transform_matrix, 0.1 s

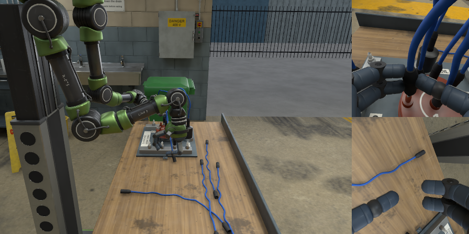R 436 -143 224, -50 5 -87, -81 34 48, 26, tips 0 -22 130, 12 21 130, -12 21 131. L 435 460 162, 91 1 -41, 1 -100 0, 10, tips 0 13 128, 12 -13 129, -12 -13 131. Base. Camera 492 -1095 750, 0 93 -36, 100 1 1
right matrix: -0.320 -0.806 -0.497 0.436 -0.938 0.342 0.050 -0.143 0.130 0.483 -0.866 0.224; gripper: 0.026; thumb: 0.000 -0.022 0.130; index: 0.012 0.021 0.130; middle: -0.012 0.021 0.131
left matrix: 0.414 0.009 0.910 0.435 0.008 -1.000 0.007 0.460 0.910 0.005 -0.414 0.162; gripper: 0.010; thumb: 0.000 0.013 0.128; index: 0.012 -0.013 0.129; middle: -0.012 -0.013 0.131
base: 0.000 0.000 0.000

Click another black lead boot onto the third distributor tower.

right matrix: -0.320 -0.806 -0.497 0.435 -0.939 0.341 0.051 -0.144 0.129 0.483 -0.866 0.224; thumb: 0.000 -0.022 0.129
left matrix: 0.416 0.009 0.909 0.435 0.007 -1.000 0.007 0.459 0.909 0.003 -0.416 0.161; gripper: 0.000; thumb: 0.000 0.001 0.122; index: 0.012 -0.002 0.122; middle: -0.012 0.003 0.118
